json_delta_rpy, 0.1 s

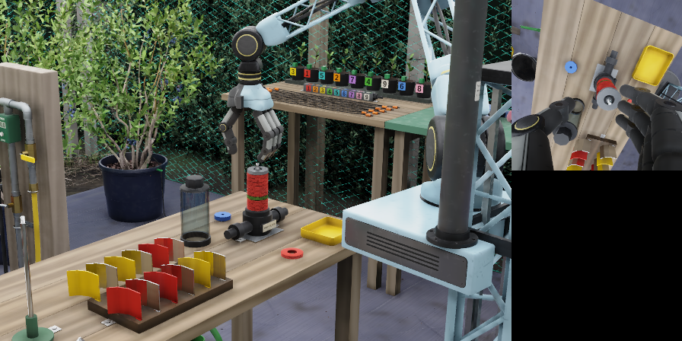R 693 20 230, 0 -1 -100, -92 -39 0, 75, tips 0 -50 176, 30 48 178, 0 48 178, -30 48 178. Camera -770 1302 745, 72 -64 -28, -66 -75 0

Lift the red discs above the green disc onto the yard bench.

{"arm": {"position": {"x": -7.5, "y": -0.9, "z": 0.1}}}
